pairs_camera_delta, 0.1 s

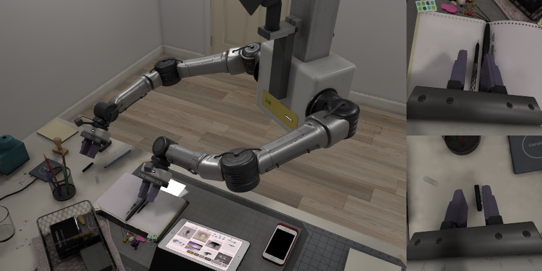R -440 67 1497, -37 92 -13, -87 -30 40, 26. L -191 206 1321, -37 92 -12, -87 -30 40, 24. Base. Camera 1037, -1 -79 -62

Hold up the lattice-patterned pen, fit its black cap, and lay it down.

R: position x=-3 y=+16 z=+8 | L: position x=-1 y=+9 z=+6 rotation rx=+0.0 ry=-0.1 rz=-0.1 | base forward=+0 left=+0 turn_left=+0.0
